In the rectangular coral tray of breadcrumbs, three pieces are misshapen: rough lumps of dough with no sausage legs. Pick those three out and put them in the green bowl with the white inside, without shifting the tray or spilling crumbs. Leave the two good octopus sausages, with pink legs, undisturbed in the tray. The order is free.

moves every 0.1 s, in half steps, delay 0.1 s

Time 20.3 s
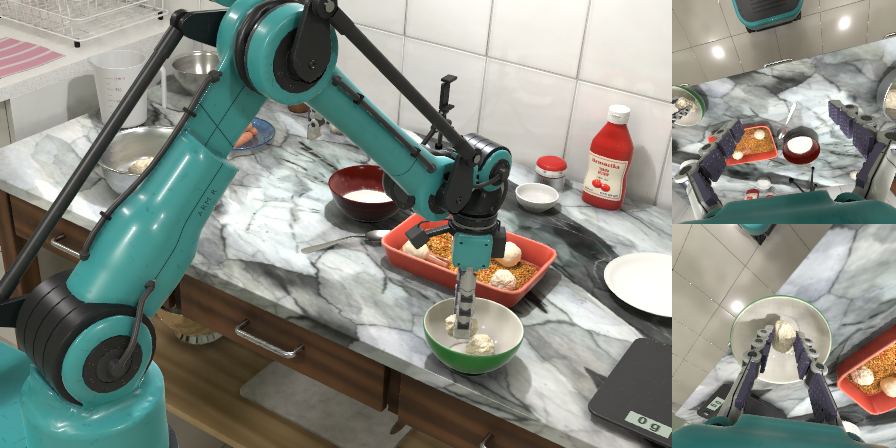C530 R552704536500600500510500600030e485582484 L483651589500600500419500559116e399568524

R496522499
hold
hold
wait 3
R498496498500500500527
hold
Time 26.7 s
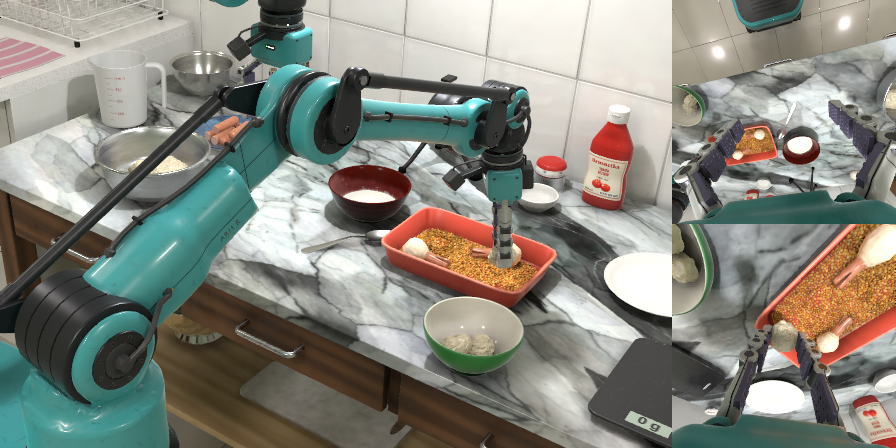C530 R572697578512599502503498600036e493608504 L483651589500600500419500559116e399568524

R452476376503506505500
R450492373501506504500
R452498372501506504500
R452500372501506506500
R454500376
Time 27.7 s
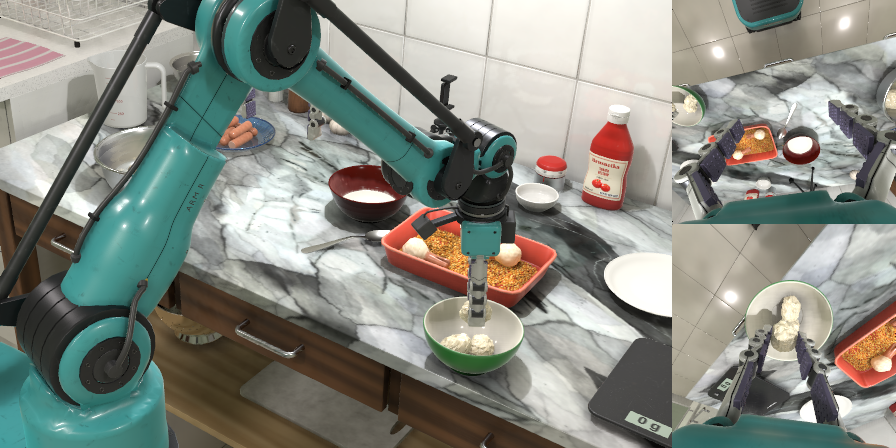C530 R555693532507600506509494599036e480575478 L482650588500600500419500559116e399568524

hold
hold
R498520500
R498542498
R500558498
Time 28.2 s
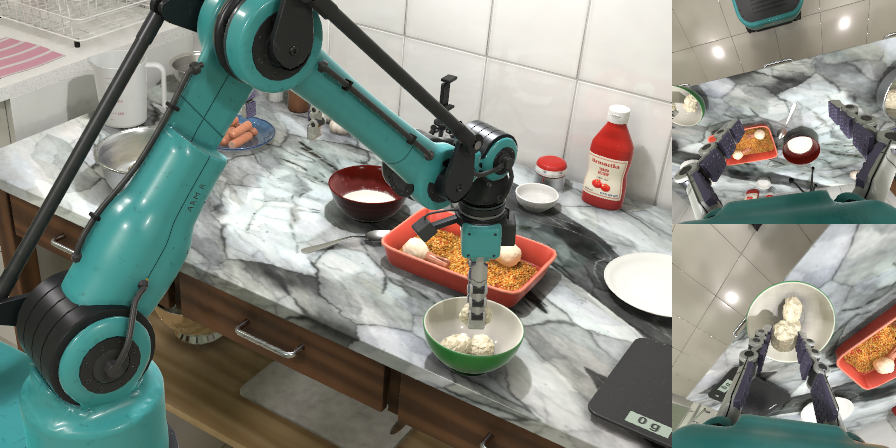C530 R555695532507600505509494599036e481576478 L482650589500600500419500559116e399568524

R500556498
R500546500
R498534500
R498518500
hold
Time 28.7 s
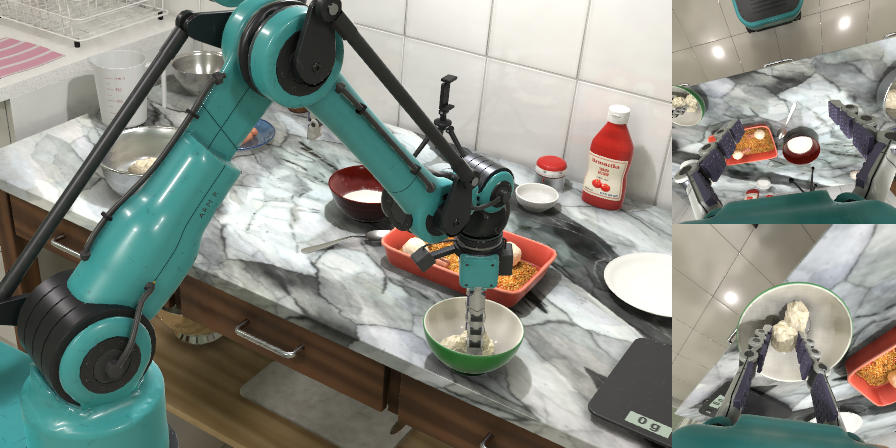C530 R556707532507600505509494599036e486581482 L483651589500600500419500559116e399568524

hold
hold
hold
R498496500500502500518
hold
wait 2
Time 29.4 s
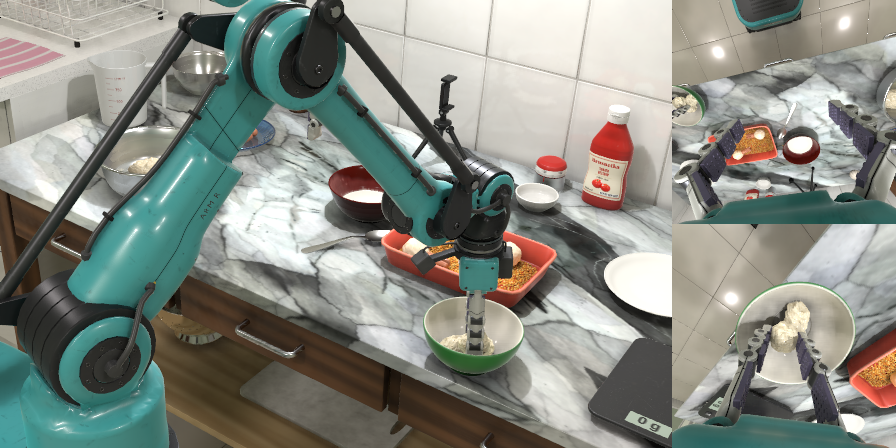C530 R556707532507600505510494599043e487582482 L483651589500600500419500559116e399568524

hold
hold
R496492499
R496472497
R496448497
R495416495
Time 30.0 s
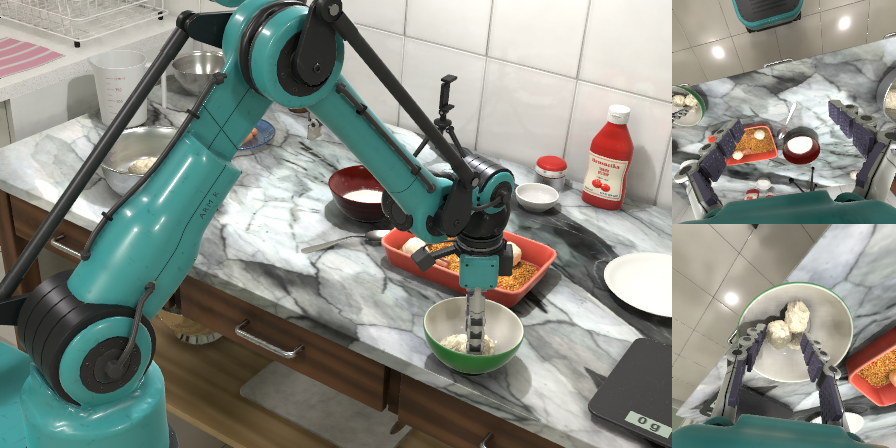C530 R556704532507600505510494599054e485580481 L483651589500600500419500559116e399568524

R491396493
R484382486
R475382478
R458388470
R447396462
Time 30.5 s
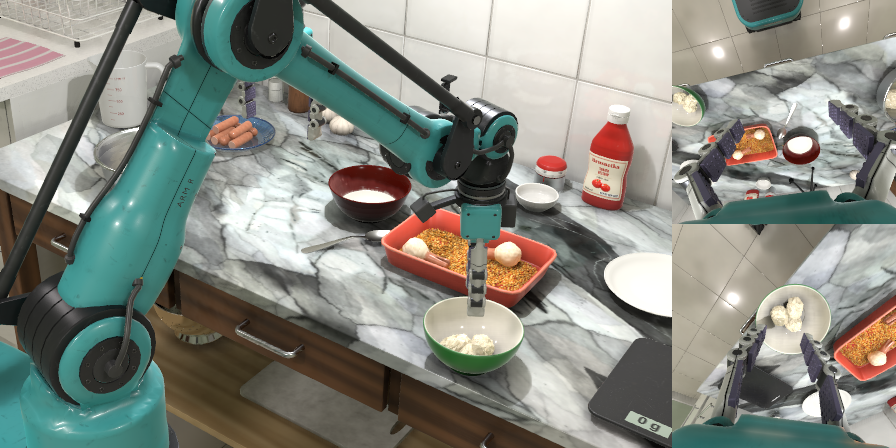C530 R553683529507600505510494599054e476571474 L483651589500600500419500559116e399568524

R441410459
R445428462
R461454474
hold
hold
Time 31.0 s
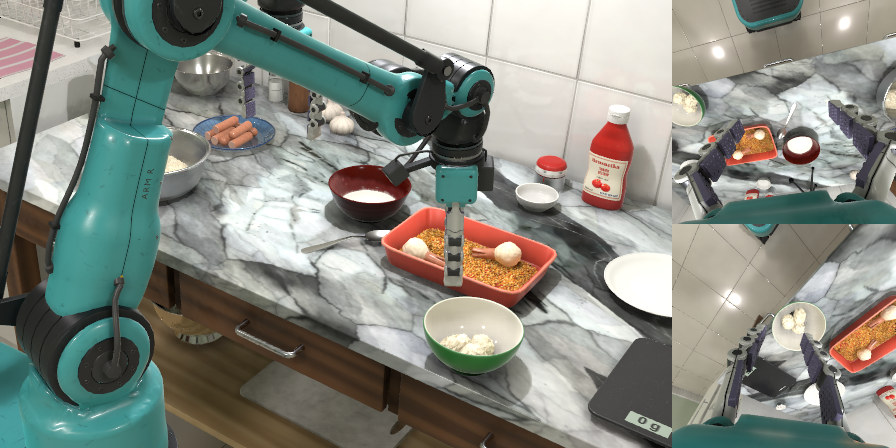C530 R543667522507600505510494599054e460562463 L482651589500600500419500559116e399569524

hold
R498496498
hold
hold
hold
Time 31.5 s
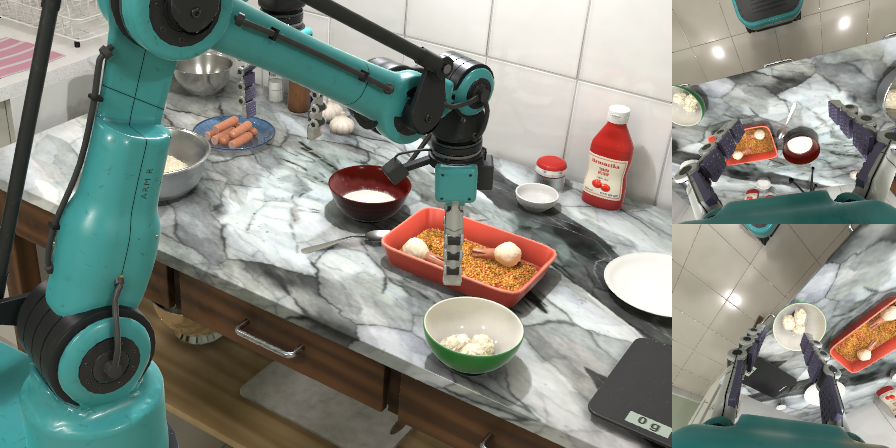C530 R543667522507600505510494599054e460562462 L483651589500600500419500559116e399568524

hold
hold
hold
hold
hold
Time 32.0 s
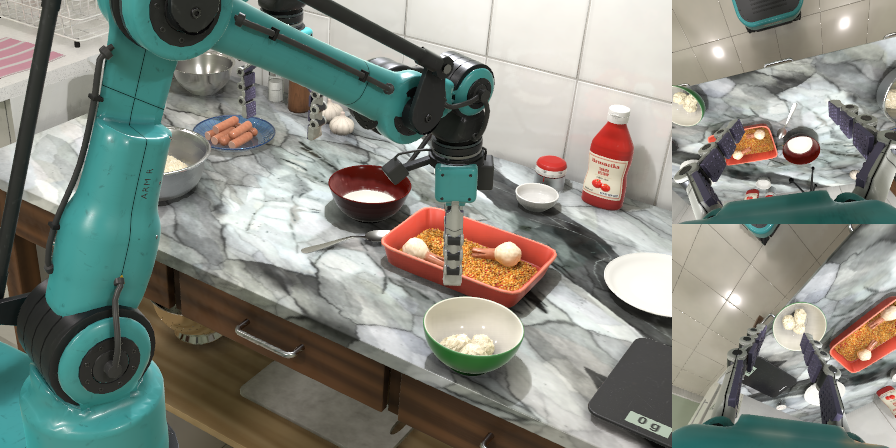C530 R543667522507600505510494599054e460562462 L483651589500600500419500559116e399568524

hold
hold
hold
hold
hold
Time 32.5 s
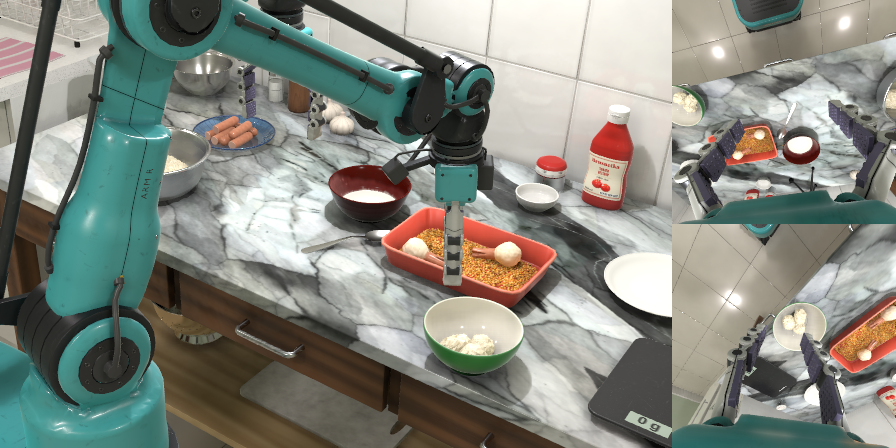C530 R543667522507600505510494599054e460562462 L483651589500600500419500559116e399568524

done
